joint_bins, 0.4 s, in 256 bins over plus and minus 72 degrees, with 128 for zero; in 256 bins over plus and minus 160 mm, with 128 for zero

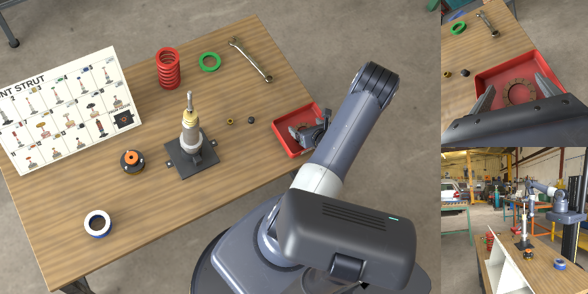R joints 71 78 100 128 44 2, 316 -370 48, 66 -25 -71, -35 -94 1, 87. Torso joints 541. Base. Camera -39 360 1584, 28 -28 -92, -64 -77 4

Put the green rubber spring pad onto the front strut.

123 120 132 130 126 132 255 128 128 128 128
